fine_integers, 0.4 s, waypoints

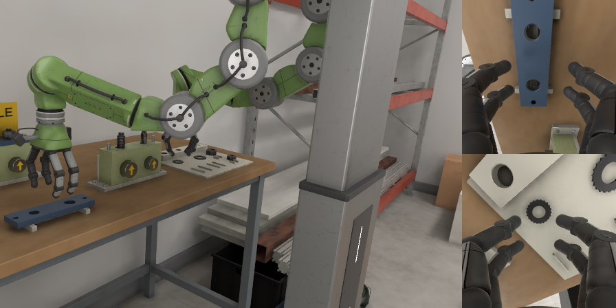R 525 -132 46, 0 0 -100, -57 -82 0, 42, tips 19 -29 147, 18 29 147, -18 29 146, -18 -29 147. L 436 414 68, 0 0 -100, 100 0 0, 70, tips 18 44 147, 18 -42 147, -18 -42 147, -18 43 147. Base. Camera -428 957 426, 54 -80 -25, -81 -58 9
52511,-13207,4602,29941,-9445,-45,4199,1859,-2906,14666,1842,2893,14683,-1842,2858,14630,-1842,-2881,14651,43637,41391,6807,22164,22251,-35,7006,1842,4357,14707,1842,-4249,14686,-1842,-4249,14686,-1842,4259,14684,0,0,0

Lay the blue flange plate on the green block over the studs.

52412,-13256,4470,30010,-9272,-27,4196,1859,-2847,14672,1842,2810,14677,-1842,2846,14648,-1842,-2888,14645,42517,42021,1670,22072,22346,-53,7028,1842,4340,14707,1842,-4284,14687,-1842,-4284,14687,-1842,4293,14685,16,1,-1
